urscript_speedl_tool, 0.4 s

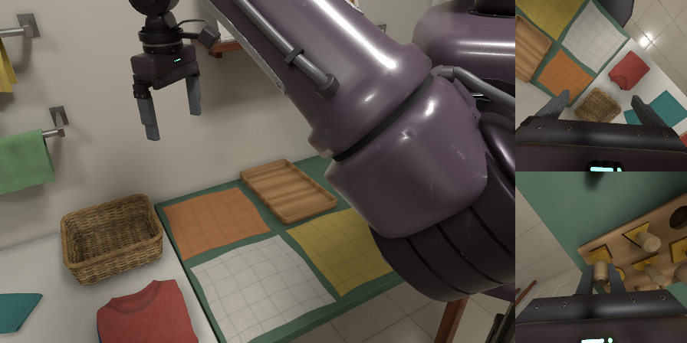R 501 557 933, -2 99 13, -99 0 -10, 24. L -156 243 603, 0 100 0, -45 0 -89, 110. Base. Camera 648, -2 51 86, 100 4 0

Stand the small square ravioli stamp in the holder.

speedl(in_tool([0.004, 0.002, 0.009, 0.00, 0.00, 0.00]), a=5) # right
rq_move(255) # right
speedl(in_tool([0.000, 0.000, 0.000, 0.00, 0.00, 0.00]), a=5) # left
rq_move(0) # left
set_base([0.000, 0.000, 0.000])
